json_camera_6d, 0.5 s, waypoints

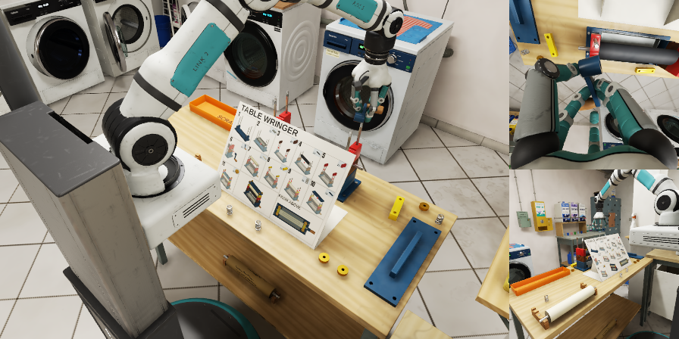R 318 -177 1056, 0 75 67, -1 -67 75, 63, tips 0 -45 147, 10 -3 149, 6 9 149, -37 51 147, -11 -3 149. Base. Camera 879, -1 -75 -67
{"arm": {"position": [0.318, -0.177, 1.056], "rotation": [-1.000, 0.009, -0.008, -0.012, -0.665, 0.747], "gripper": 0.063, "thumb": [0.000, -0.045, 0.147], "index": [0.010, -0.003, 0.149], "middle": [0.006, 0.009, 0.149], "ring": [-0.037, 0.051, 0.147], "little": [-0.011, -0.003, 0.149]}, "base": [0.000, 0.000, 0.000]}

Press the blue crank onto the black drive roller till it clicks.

{"arm": {"position": [0.394, -0.068, 1.090], "rotation": [-0.992, -0.083, 0.100, 0.129, -0.667, 0.734], "gripper": 0.049, "thumb": [0.000, -0.044, 0.147], "index": [-0.002, 0.000, 0.143], "middle": [0.000, 0.000, 0.144], "ring": [-0.036, 0.051, 0.147], "little": [0.003, 0.001, 0.142]}, "base": [0.000, 0.000, 0.000]}
